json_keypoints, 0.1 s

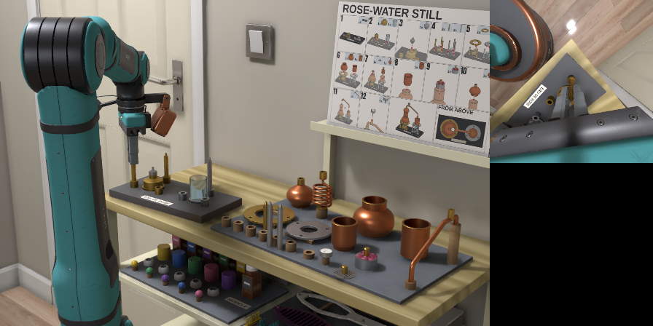R 350 358 95, -1 0 -100, 31 95 0, 10. Camera -443 -1133 598, 58 76 -29, 80 -61 0
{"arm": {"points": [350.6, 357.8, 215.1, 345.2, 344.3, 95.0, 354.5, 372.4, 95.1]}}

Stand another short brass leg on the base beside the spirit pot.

{"arm": {"points": [350.8, 357.7, 208.1, 346.8, 348.7, 88.0, 353.1, 367.7, 88.1]}}
